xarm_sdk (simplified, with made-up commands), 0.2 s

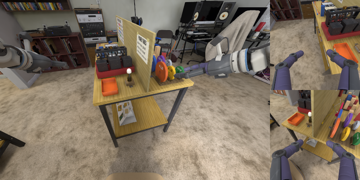R 462 -200 219, 62 53 -57, 65 -76 -1, 60, tips 0 -39 146, 0 38 147. L 500 349 220, 79 14 -59, 17 -98 0, 60, tips 0 39 146, 0 -38 147. Base. Head 0 41. Camera 120 0 422, 75 0 -66, 0 -100 0
right.set_servo_cartesian([462.5, -200.0, 219.0, -179.4, -55.1, 39.8])
right.set_gripper_position(405)
right.move_thumb(0.0, -39.0, 146.0)
right.move_index(0.0, 37.7, 146.7)
left.set_servo_cartesian([499.6, 348.8, 220.0, 179.8, -53.6, 10.1])
left.set_gripper_position(405)
left.move_thumb(0.0, 38.7, 146.0)
left.move_index(0.0, -38.0, 146.6)
base.move(0.0, 0.0, 0.0)
head.move(0.0, 41.3)

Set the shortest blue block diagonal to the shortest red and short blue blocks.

right.set_servo_cartesian([462.2, -200.8, 219.0, -179.4, -55.1, 39.8])
right.set_gripper_position(406)
right.move_thumb(0.0, -38.8, 146.0)
right.move_index(0.0, 37.2, 146.8)
left.set_servo_cartesian([499.2, 348.0, 220.5, 180.0, -53.7, 10.0])
left.set_gripper_position(407)
left.move_thumb(0.0, 38.4, 145.9)
left.move_index(0.0, -38.3, 146.6)
base.move(4.4, 61.7, -4.1)
